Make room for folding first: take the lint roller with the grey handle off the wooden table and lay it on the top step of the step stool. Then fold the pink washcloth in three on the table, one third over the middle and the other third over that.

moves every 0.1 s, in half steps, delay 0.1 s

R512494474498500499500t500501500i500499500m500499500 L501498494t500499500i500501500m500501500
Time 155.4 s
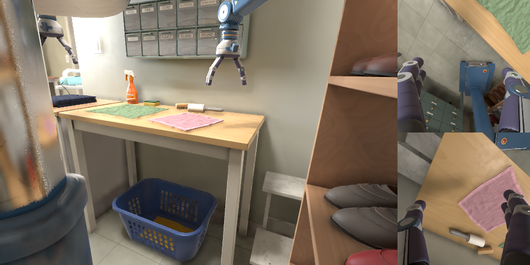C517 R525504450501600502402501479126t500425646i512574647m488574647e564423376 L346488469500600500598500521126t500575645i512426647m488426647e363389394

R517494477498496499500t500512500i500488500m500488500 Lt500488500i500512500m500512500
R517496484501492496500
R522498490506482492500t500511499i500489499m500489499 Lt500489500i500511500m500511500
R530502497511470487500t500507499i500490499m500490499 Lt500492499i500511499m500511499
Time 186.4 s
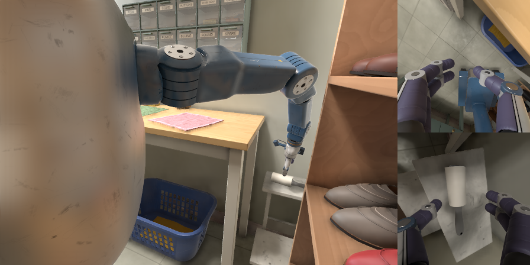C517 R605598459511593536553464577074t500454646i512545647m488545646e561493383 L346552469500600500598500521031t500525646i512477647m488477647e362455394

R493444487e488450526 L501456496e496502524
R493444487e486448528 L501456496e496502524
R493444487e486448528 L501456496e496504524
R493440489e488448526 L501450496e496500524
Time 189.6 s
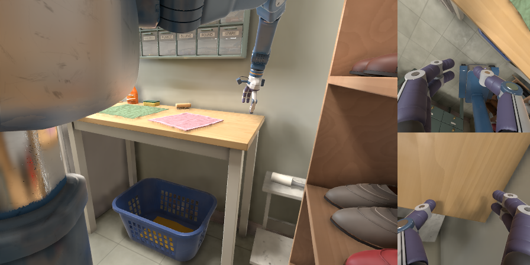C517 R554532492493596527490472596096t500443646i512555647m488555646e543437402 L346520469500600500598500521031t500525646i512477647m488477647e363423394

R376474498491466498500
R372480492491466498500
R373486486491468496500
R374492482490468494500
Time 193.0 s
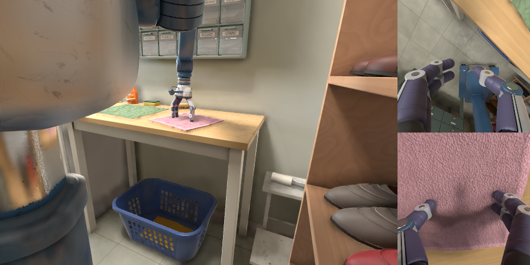C517 R480547478497600497427500568096t500443646i512556647m488556646e491427422 L346520469500600500598500521031t500525646i512477647m488477647e362423394

R491502496500496500500i500501500
R480500495500492500500m500501501
R470502495500490500500t500501500
R460502496500488500500
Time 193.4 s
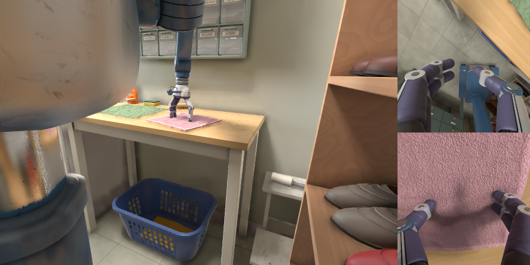C517 R476547478497600497424499565096t500442646i512556647m488556647e487427422 L346520469500600500598500521031t500525646i512477647m488477647e362423394

R452502497500486500500
R448502496500484500500
R447502495500484500500m500501500
R447502495498484500500
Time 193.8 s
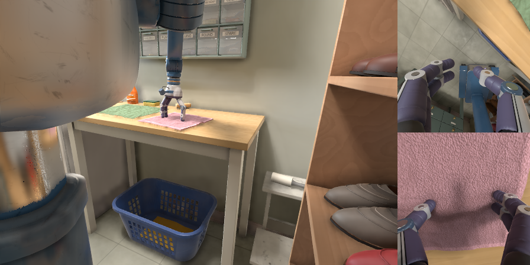C517 R465547478497600498417499556096t500443645i512556647m488556647e478428421 L346520469500600500598500521031t500525646i512477647m488477647e362423394

R448502496498484500500t500501500
R452502497500484500500
R462502495500486500500
R472502495t500501500
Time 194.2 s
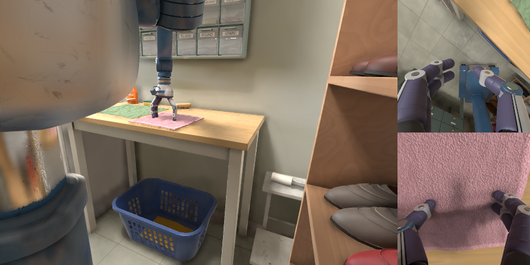C517 R456547478498600497412499547096t500443645i512556647m488556647e470429421 L346520469500600500598500521031t500525646i512477647m488477647e363423394

R482502494498494500500
hold
R497502497m500501499
R499502496
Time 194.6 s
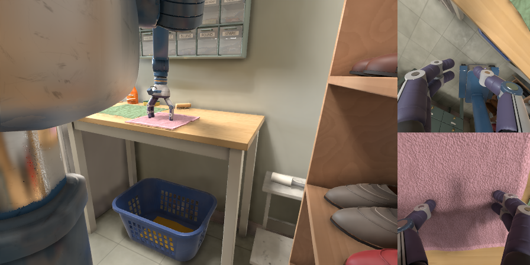C517 R454547478497600497410499545096t500443645i512556647m488556646e469429420 L346520469500600500598500521031t500525646i512477647m488477647e362423394

hold
Rt500507500i500495500m500494500
R499500496t500512500i500488500m500487500 L508500498500506498500
R501496496t500512500m500486501 L516500500500516498500
R501492496i500488500m500486501 L530504505501530496500
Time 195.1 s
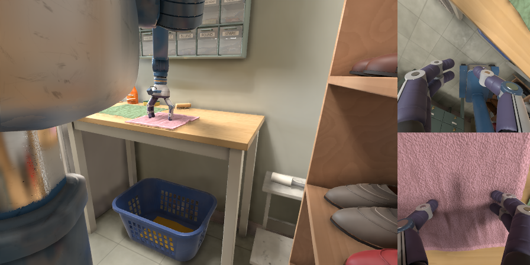C517 R453547478498600496410499544079t500451645i512548647m488547646e469429420 L348521469501600499599499516031t500525646i512477647m488477647e363424395

R502488493t500505500i500488500m500487500 L541506508502542493500
R504484491t500504500i500488500m500488500 L549506508501550489500
R506480490t500505500i500488500m500488500 L556506509501556489500
R508478490t500507500i500488500m500488500 L558508508503558489500
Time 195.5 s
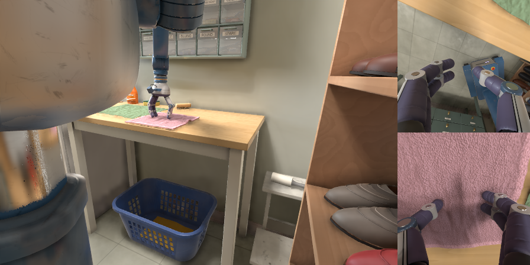C517 R454544477498600496410499544060t500457645i512535647m488533647e469427419 L357522473507600499598493482031t500525646i512477647m488477647e367426397

R511478485t500512500i500489500m500494500 L559508506505558488500
R518480479500502500500t500512500i500495500m500495500 L559508504505556486500
R521480476t500512500i500495500m500496500 L560508502505558486500
R522484472498502500500t500505499i500495499m500494499 L558510500505558486500
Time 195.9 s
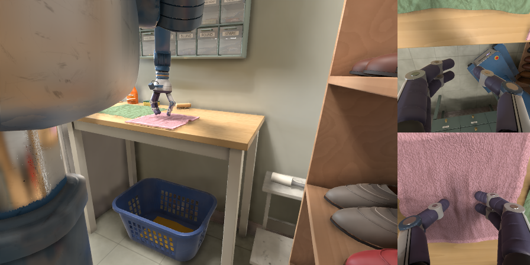C517 R457540474498600497411499545039t500470645i512526647m488526647e472422417 L370525475515599497581486442031t500525646i512477647m488477647e372430399

R525488469t500515495i500484496m500485496 L559510496505558486500
R526490465498500500500t500503499i500498499m500498499 L560512493507556486500
R527492460498500500500t500512497i500493498m500493498 L562512491507556486500
R525492459497500503500t500496503i500507502m500507502 L561514487506556484500
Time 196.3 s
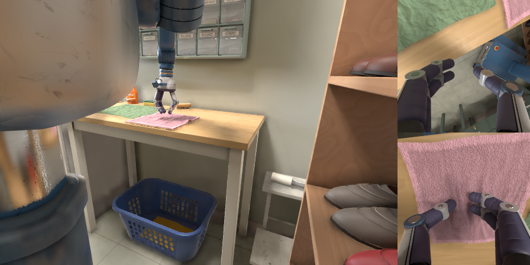C517 R463539467497600495411499546022t500479643i512518645m488518645e476417415 L382527476522597493548483414031t500525646i512477647m488477647e377435401

R522494457 L562512485508556484500
R520494456497500503500 L563514480508558484500
R518492454 L560514477508556484500
R517492453497500503500 L559516473508556482500
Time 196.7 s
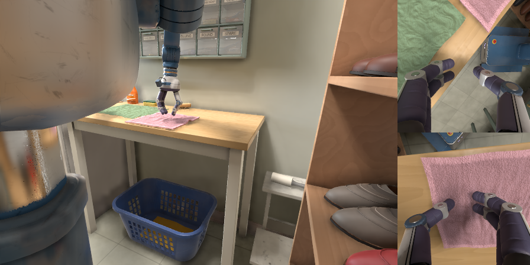C517 R467538458494600493411498546030t500475646i512523646m488523646e482412412 L395530475529595489508486401031t500525646i512477647m488477647e381439403

R515492453497498503500 L561516473508556482500
R511492454497498503500 L561514471508554482500
R510492456499498504500 L562516466508556482500
R508494459499500504500 L559514463508556482500
